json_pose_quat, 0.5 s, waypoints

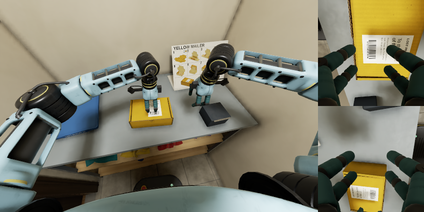R 450 -222 1010, 18 0 -98, -98 -1 -18, 46, tips 19 -32 131, 19 31 131, -19 31 131, -19 -31 131. L 462 -6 972, 0 0 -100, 100 0 0, 44, tips 19 30 131, 19 -30 131, -19 -30 131, -19 30 131. Base. Head -6 52. Camera 128 -10 1393, 61 -6 -79, -10 -99 0
{"right": {"position": [0.450, -0.222, 1.010], "rotation": [0.063, -0.707, 0.702, -0.061], "gripper": 0.046, "thumb": [0.019, -0.032, 0.131], "index": [0.019, 0.031, 0.131], "middle": [-0.019, 0.031, 0.131], "ring": [-0.019, -0.031, 0.131]}, "left": {"position": [0.462, -0.006, 0.972], "rotation": [0.001, 0.707, 0.707, 0.001], "gripper": 0.044, "thumb": [0.019, 0.030, 0.131], "index": [0.019, -0.030, 0.131], "middle": [-0.019, -0.030, 0.131], "ring": [-0.019, 0.030, 0.131]}, "base": [0.000, 0.000, 0.000], "head": [-0.103, 0.908]}

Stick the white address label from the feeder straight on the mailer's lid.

{"right": {"position": [0.450, -0.221, 1.010], "gripper": 0.047, "index": [0.019, 0.032, 0.131], "ring": [-0.019, -0.032, 0.131]}, "left": {"position": [0.465, 0.126, 1.007], "rotation": [-0.001, 0.708, 0.707, 0.000], "gripper": 0.047, "thumb": [0.019, 0.031, 0.131], "index": [0.019, -0.032, 0.131], "middle": [-0.019, -0.032, 0.131], "ring": [-0.019, 0.031, 0.131]}}
